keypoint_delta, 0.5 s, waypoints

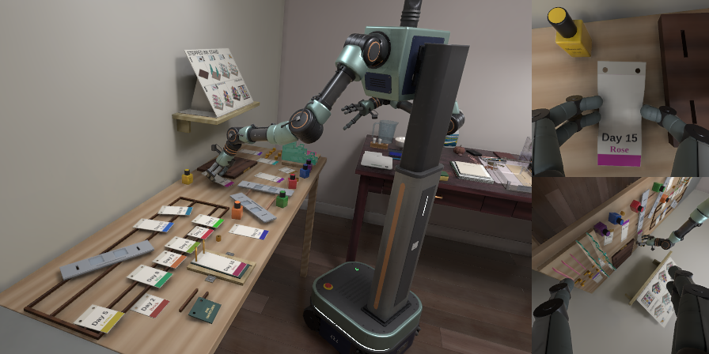R 409 364 1648, -84 50 -22, -25 -72 -65, 126, tips 0 -75 146, 12 74 147, -12 74 147. L -190 591 1379, -42 89 18, 48 4 88, 48, tips 0 34 132, 12 -29 130, -12 -32 131. Base. Camera 615, 2 39 92, 100 -5 0

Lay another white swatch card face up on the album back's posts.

R499500500t500500500i500500500m500500500 L501443499496497498500499506t500498500i500500501m500503499 B500500500
